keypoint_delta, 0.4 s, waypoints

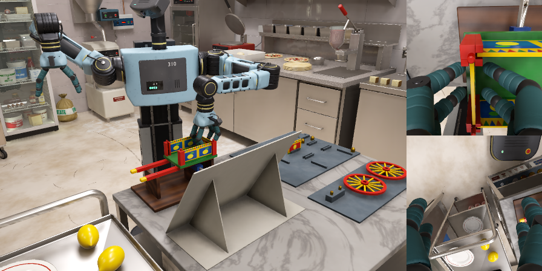R -509 281 1164, 0 100 0, 96 0 28, 112, tips 19 -66 131, 19 66 131, -19 66 131, -19 -66 131. L -2 498 1172, -1 100 5, -83 2 -56, 20, tips 19 18 131, 19 -18 131, -19 -18 131, -19 18 131. Base. Camera 645, -1 37 93, 100 2 0

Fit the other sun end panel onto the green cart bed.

R500500500 L511446506498500492501500504t500501500i500500500m500500500r500500500 B500500500
